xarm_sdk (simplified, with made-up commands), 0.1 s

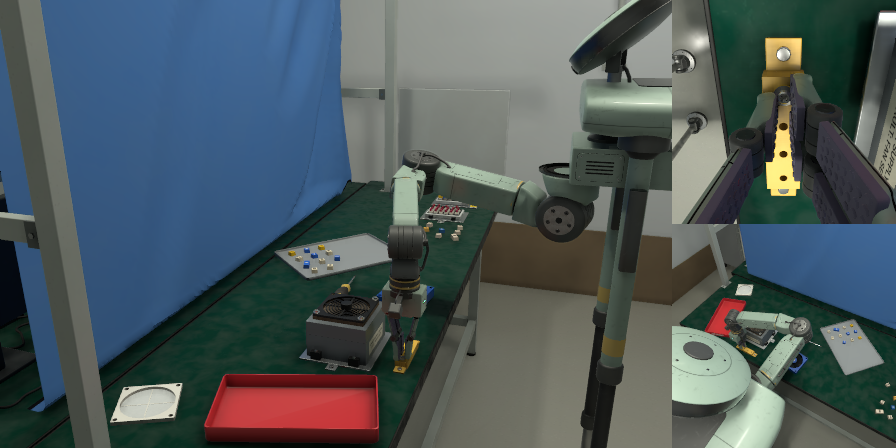R 529 304 34, 0 0 -100, 100 -2 0, 7. Base. Camera 257 1463 712, 32 -89 -31, -94 -33 -2
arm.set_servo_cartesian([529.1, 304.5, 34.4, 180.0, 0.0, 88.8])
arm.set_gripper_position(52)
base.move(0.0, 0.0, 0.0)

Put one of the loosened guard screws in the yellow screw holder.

arm.set_servo_cartesian([529.2, 304.6, 34.7, 180.0, 0.0, 89.3])
arm.set_gripper_position(82)
base.move(0.2, -0.1, 0.0)
